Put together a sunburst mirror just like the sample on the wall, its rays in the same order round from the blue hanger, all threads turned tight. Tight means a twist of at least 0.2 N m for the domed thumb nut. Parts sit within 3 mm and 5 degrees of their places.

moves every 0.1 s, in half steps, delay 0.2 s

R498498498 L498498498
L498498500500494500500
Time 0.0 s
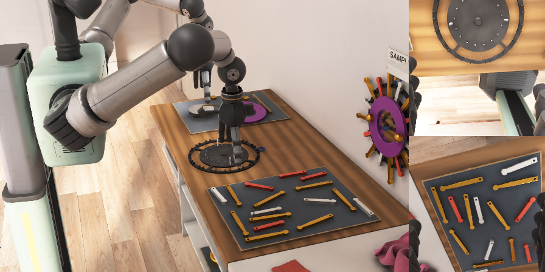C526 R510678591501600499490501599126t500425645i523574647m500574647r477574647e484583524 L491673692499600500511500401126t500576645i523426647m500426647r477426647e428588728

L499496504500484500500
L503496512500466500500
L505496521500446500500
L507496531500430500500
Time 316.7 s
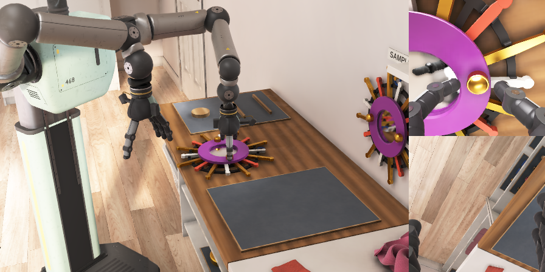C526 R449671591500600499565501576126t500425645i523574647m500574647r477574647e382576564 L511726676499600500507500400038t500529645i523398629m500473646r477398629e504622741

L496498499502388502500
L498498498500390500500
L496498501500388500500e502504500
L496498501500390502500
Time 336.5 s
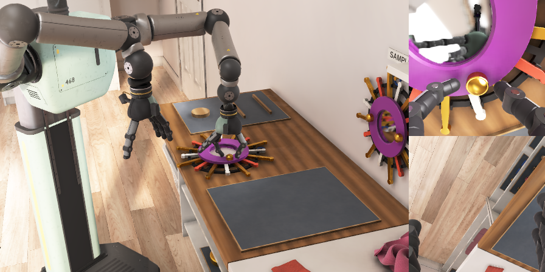C526 R449671592500600499565501576126t500425645i523574647m500574647r477574647e382577564 L511727676499600500595501470038t500529645i523398629m500473646r477397629e504624741

L498500498t500496500m500504500
Lt500496500m500504500
Lt500496500m500504500
Lt500496500m500504500
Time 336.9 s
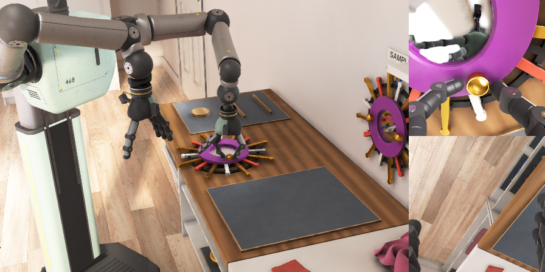C526 R449671591500600499565501576126t500425645i523574647m500574647r477574647e382577564 L511728676499600500595501469029t500524645i523398629m500478646r477397629e504624741

Lt500501500m500504500
Lt500499500m500501500
L496498501t500488496i500503503m500517494r500502501
Lt500477490i500506505m500531484r500505504
Lt500471485m500539476r500506505
L498498500500510500500t500472486i500506505m500538477r500506505
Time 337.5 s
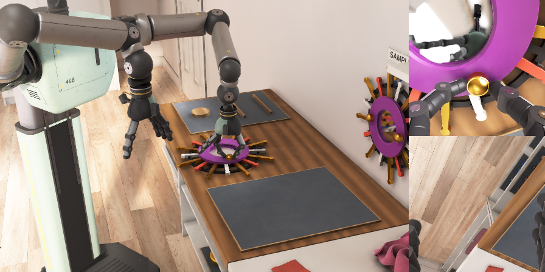C526 R449671591500600499565501576126t500425645i523574647m500574647r477574647e382577564 L511728676499600500595501469022t500522645i523398630m500482646r477399631e504624741

L498498500500524500500t500472486i500506505m500539477r500506505
L496496501500542498500t500472487i500507505r500506505
L496496501500558498500i500507505r500507505
L498498500500566498500r500506504e503488493
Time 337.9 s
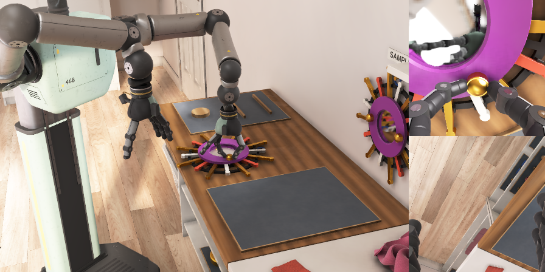C526 R449671591500600499565501576126t500425645i523574647m500574647r477574647e382577564 L511728676499600500591501458020t500520644i523405636m500483646r477406636e504624741

L498498500500570500500i500505503r500503502
L498496500500570500500r500503502
L498498500500568498500
L498498500500560498500i500504502
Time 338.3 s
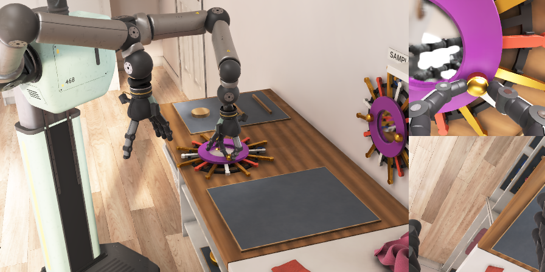C526 R448671591500600499565501576126t500425645i523574647m500574647r477574647e382576564 L511728676499600500560501420020t500520644i523412641m500483646r477411640e505622740

L498496500500548498500
L498498500500530500500
Li500503502
hold
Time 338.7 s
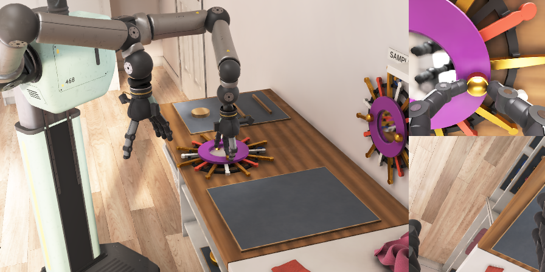C526 R449671591500600499565501576126t500425645i523574647m500574647r477574647e382576564 L511728676499600500523500403020t500520644i523416643m500483646r477413642e505622740

hold
L498496500500514498500i500500499
L498496500500532498500
L498498500500548500500
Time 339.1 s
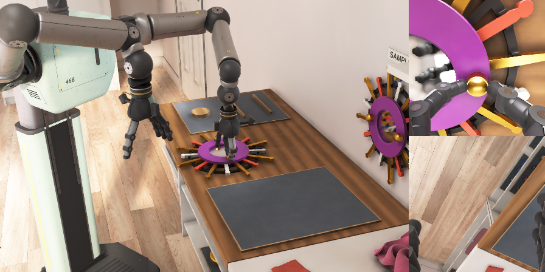C526 R449671591500600499565501576126t500425645i523574647m500574647r477574647e382576564 L511728676499600500521501402020t500520644i523418644m500483646r477413642e505622740

L498498500500562500500i500503501e502490491
L498496500500568498500
L498496500500568498500
L498498498500570500500
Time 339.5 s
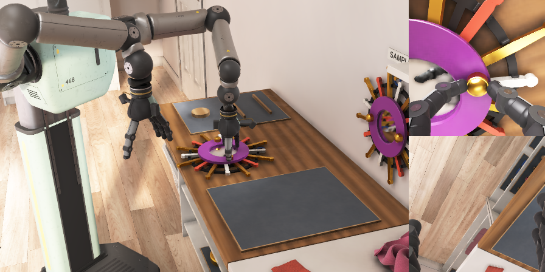C526 R449671591500600499565501576126t500425645i523574647m500574647r477574647e382577564 L511728676499600501480500402020t500520644i523420644m500483646r477413642e505621739

L498498498500570500500
L498496498498556500500
L498496498498540500500
L498498498500520500500
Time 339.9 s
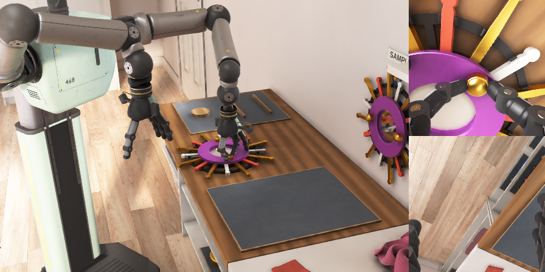C526 R449671592500600499565501576126t500425645i523574647m500574647r477574647e382577564 L511728676499600501435500424019t500520644i523422645m500483646r477413642e505620739

hold
hold
Lt500479491m500531484
L498496500t500493498m500512496
Lt500501500m500500501
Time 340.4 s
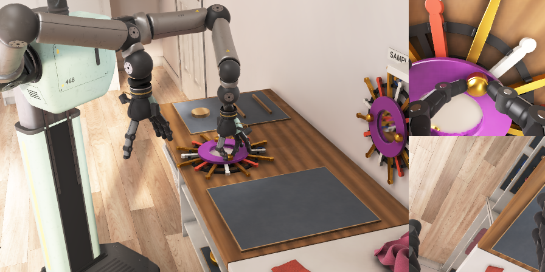C526 R449671592500600499565501576126t500425645i523574647m500574647r477574647e382577564 L511728676499600501426500433019t500520644i523422645m500483646r477413642e505619739

L498496498m500499500
hold
Lt500500499m500500499
Lt500503499m500499499
Lt500507500i500492496m500494500r500495496
Lt500508501i500484491m500492500r500492494
Lt500505501i500483490m500494500r500488491
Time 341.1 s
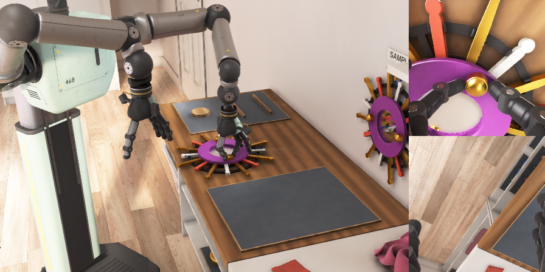C526 R449671591500600499565501576126t500425645i523574647m500574647r477574647e382577564 L511728675499600500426500433026t500523644i523422645m500479646r477413642e505619739

Li500485490m500498500r500488491
L498496500i500490492
L498494500500496500500i500493494r500495496
L498492500500478500500r500498498e501494496
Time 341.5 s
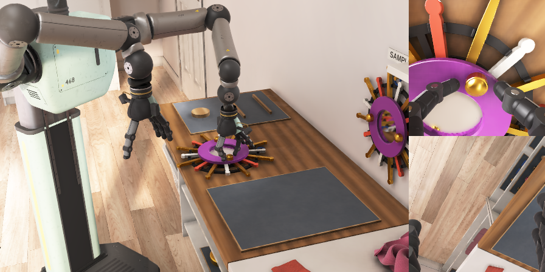C526 R449671591500600499565501576126t500425645i523574647m500574647r477574647e382577564 L511728675499600500426500433038t500528645i523405635m500473646r477403634e505619739

L496492501500454500500e500498500
L496494501500422500500e500502498
L497498503500400500500i500499499r500497497
L500496500500390500500
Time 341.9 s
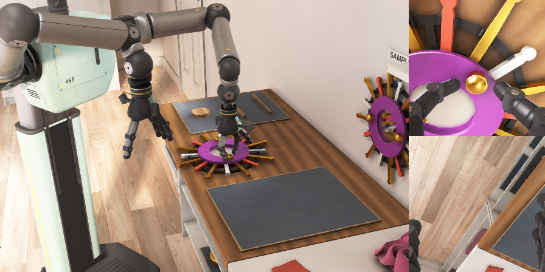C526 R449671591500600499565501576126t500425645i523574647m500574647r477574647e382576564 L511726675499600500439500421038t500529645i523399630m500473646r477399631e505618739

L498498500502390500500
L496498499502388500500
L496498499500386502500e500508498
L498498500500388500500
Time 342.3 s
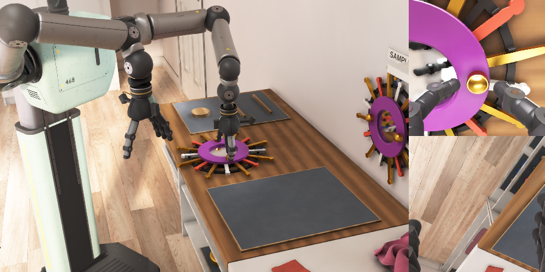C526 R449671592500600499565501576126t500425645i523574647m500574647r477574647e382577564 L511726676500600501523501403038t500529645i523398629m500473646r477400631e505621740

L498500500500392500500
L496502501500410500500
L496502499500436500500
L496500499500466500500e505500493
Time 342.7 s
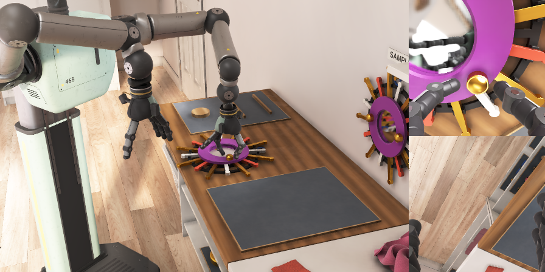C526 R449671591500600499565501576126t500425645i523574647m500574647r477574647e382576564 L511727676499600500586501450038t500529645i523398629m500473646r477399631e504623741

L498500498
L498498498
hold
Lt500499500m500501500r500498498
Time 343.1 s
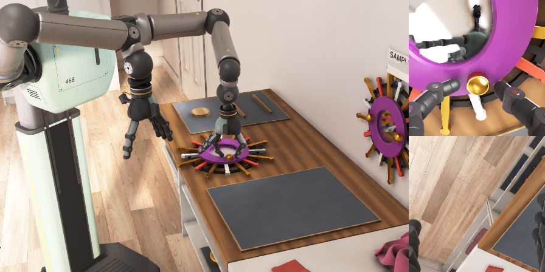C526 R449671591500600499565501576126t500425645i523574647m500574647r477574647e382576564 L511727676500600500595500470038t500529645i523398629m500473646r477399631e504624741

L498500500t500495500m500504500
hold
L498500498m500504500
Lt500495500m500504500
Lm500504500
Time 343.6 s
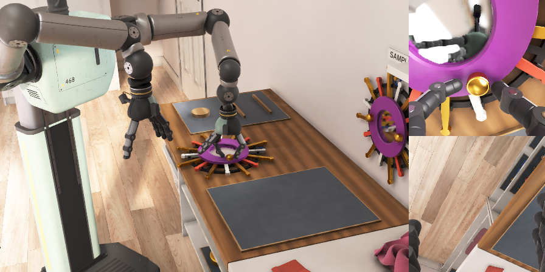C526 R449671591500600499565501576126t500425645i523574647m500574647r477574647e382576564 L511728676500600500595500469031t500525645i523398629m500476646r477400632e504624741

L497498503t500496500m500504500
L496498501t500501500m500504500
Lm500504500
Lt500494498i500500501m500506498
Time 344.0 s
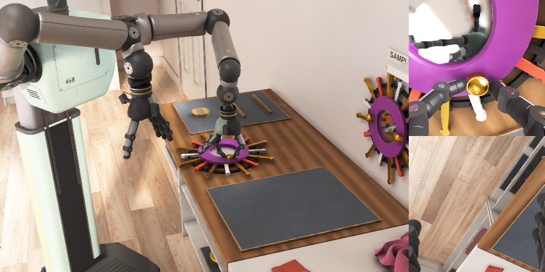C526 R449671591500600499565501576126t500425645i523574647m500574647r477574647e382576564 L511728676500600500595500469025t500523645i523398629m500480646r477400632e504624741

L498498500t500482494i500502502m500522491r500500499
Lt500472488i500505505m500535481r500503503
L498498500500502500500t500471486i500506505m500539477r500506505
L496498501500514500500t500471486i500506505m500539476r500506504
L497498503500530500500i500506505r500506504
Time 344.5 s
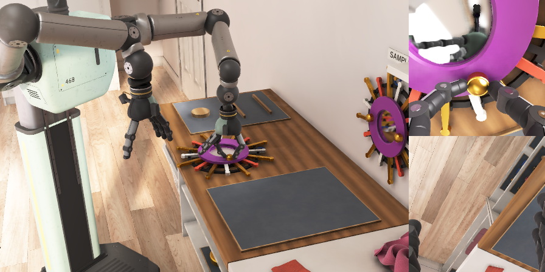C526 R449671591500600499565501576126t500425645i523574647m500574647r477574647e382576564 L511728676500600500595500469021t500521645i523399630m500483646r477402634e504624741

L497498503500548500500i500506505r500505503
L497498503500562500500i500507505r500507504
L496498501500570500500
L498498500500570500500r500507504e505490493
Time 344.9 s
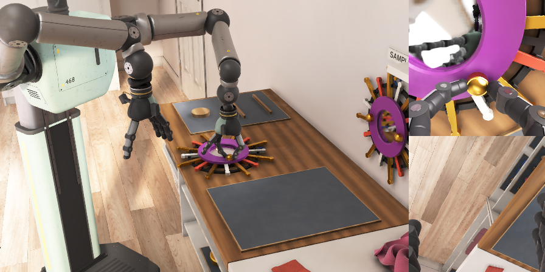C526 R449671591500600499565501576126t500425645i523574647m500574647r477574647e382576564 L511728676499600500587501450020t500520644i523405636m500483646r477409639e504624741

L498498500500572498500i500503502r500506503
L498498500500568498500i500504502r500506503
L498498500500556500500
L498498500500492500500r500504502
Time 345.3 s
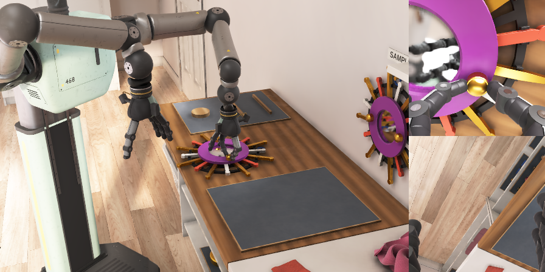C526 R449671591500600499565501576126t500425645i523574647m500574647r477574647e382576564 L511728676499600500550500414020t500520644i523411640m500483646r477417643e505622741

Li500504502
hold
Li500504502
hold
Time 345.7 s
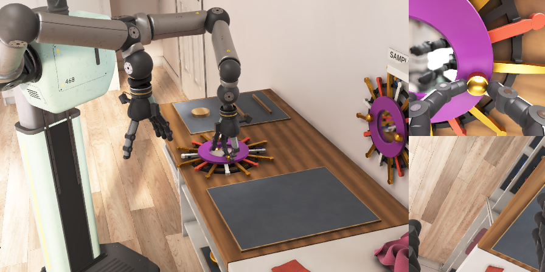C526 R449671591500600499565501576126t500425645i523574647m500574647r477574647e382576564 L511728676499600500542500409020t500520644i523416642m500483646r477421645e504623741

Li500503501
L500500502500506498500
L501500504502516498500
L501500504502526498500i500502501
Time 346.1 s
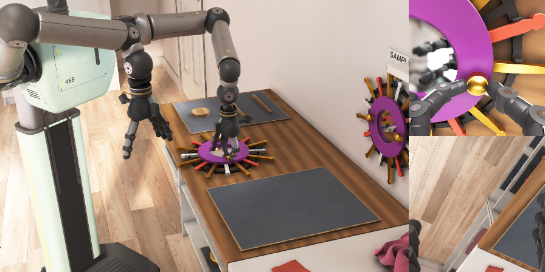C526 R448671591500600499565501576126t500425645i523574647m500574647r477574647e382576564 L511728676499600500542500409020t500520644i523420644m500483646r477422645e504623741

L501500504502536500500
L501500504500540500500
L498500502500542500500
L498500502500542498500e500494492
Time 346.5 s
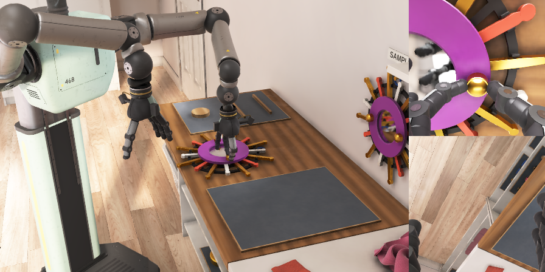C526 R448671591500600499565501576126t500425645i523574647m500574647r477574647e382576564 L511728676500600500521500402019t500520644i523422645m500483646r477422645e505622741

L498500502502540498500
L498500502502528500500
L498500502500518500500
L498500502500512500500
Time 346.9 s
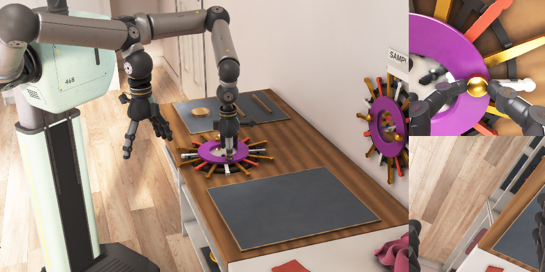C526 R448671591500600499565501576126t500425645i523574647m500574647r477574647e382577564 L511728676501600500493500400019t500520644i523423645m500483646r477422645e505621740

L498500502500508500500
L498500502500508500500
L498500502502508500500
L498500502502506500500
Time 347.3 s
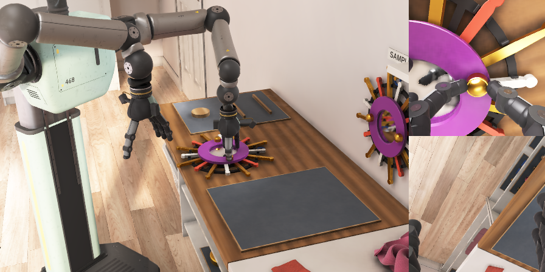C526 R449671591500600499565501576126t500425645i523574647m500574647r477574647e382576564 L511728676500600500487500401019t500520644i523423645m500483646r477422645e505621740

hold
L498498500500500500500
hold
hold
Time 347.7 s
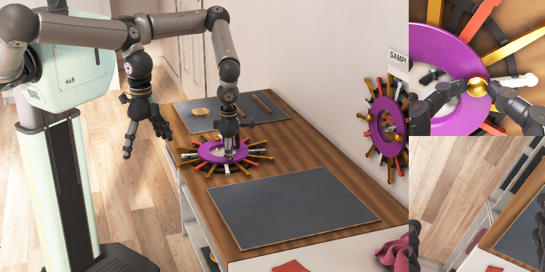C526 R448671591500600499565501576126t500425645i523574647m500574647r477574647e382576564 L511728676500600500484500401019t500520644i523423645m500483646r477422645e505621740

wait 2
Lt500474488m500538478
Lt500487495m500520492
L498496500t500501500m500501500
Lm500499500
L498494500
L498488500t500500499
L496478501t500501500m500499500
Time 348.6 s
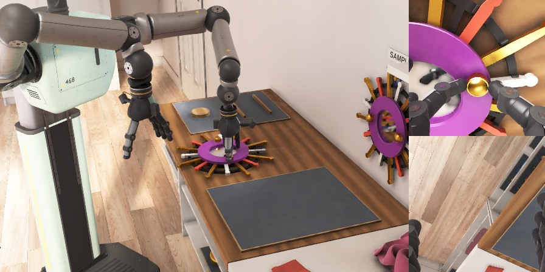C526 R449671591500600499565501576126t500425645i523574647m500574647r477574647e382576564 L512728676500600500485500401024t500522645i523423645m500481646r477422645e505621740

L494460501t500505500i500497499m500495500r500497499
L490442502500502500500t500509500i500486493m500490500r500486492
L481422506500504500500t500512500i500486492m500487500r500483490
L470410513502506500500t500513500i500487492m500487500r500483489e490458519
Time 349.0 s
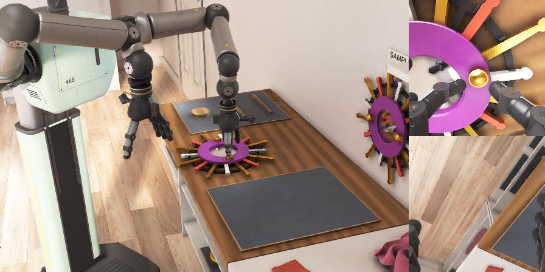C526 R449671591500600499565501576126t500425645i523574647m500574647r477574647e382576564 L511721676500600500484500401028t500524644i523421645m500479646r477421645e504619742

L457404518502508500500t500511500i500491493m500489500r500487491e485446526
L450408522500510500500i500489492r500492493e480446529
L450422524500510500500i500491493r500495496e480456527
L455440521502508502500r500497497e486464518
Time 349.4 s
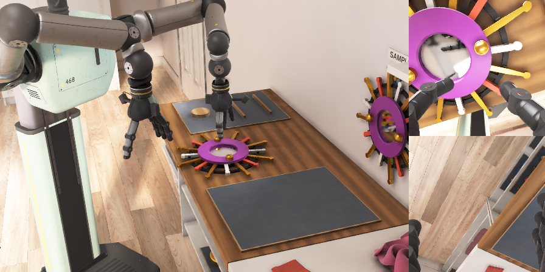C526 R449671591500600499565501576126t500425645i523574647m500574647r477574647e382576564 L504702679501600500479500402054t500537644i523406636m500465646r477401632e501611747

L468462513502506502500r500497497e491474506
L481478508i500499499r500497497
L490490502r500496497
hold
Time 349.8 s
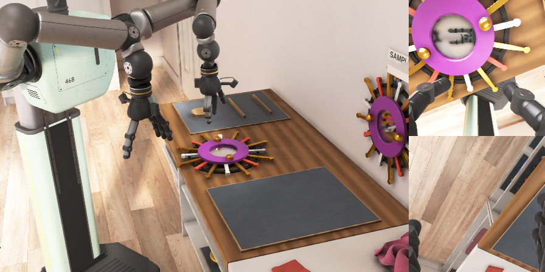C526 R448671592500600499565501576126t500425645i523574647m500574647r477574647e382576564 L497691683501600500474500403059t500539644i523398629m500463646r477400632e498603753

Lr500497497
Lr500499499
Li500498498
hold
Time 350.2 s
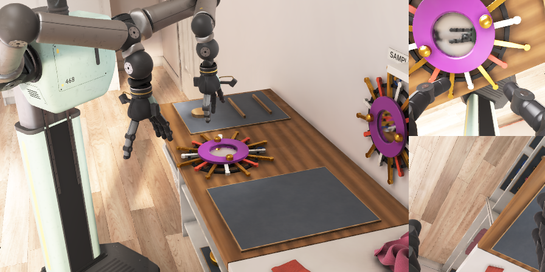C526 R449671591500600499565501576126t500425645i523574647m500574647r477574647e382576564 L496690683500600500474500404059t500539644i523399631m500462646r477397629e497603753

hold
hold
hold
hold
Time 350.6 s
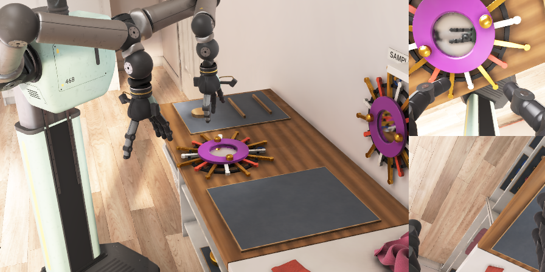C526 R449671591500600499565501576126t500425645i523574647m500574647r477574647e382576564 L496690683500600500474500404059t500539644i523399631m500462646r477397629e497603753

hold
hold
hold
hold
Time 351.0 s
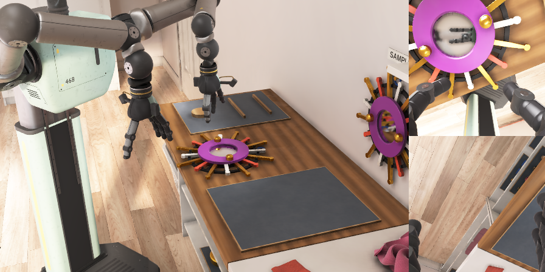C526 R449671591500600499565501576126t500425645i523574647m500574647r477574647e382576564 L496690683500600500474500404059t500539644i523399631m500462646r477397629e497603753

done
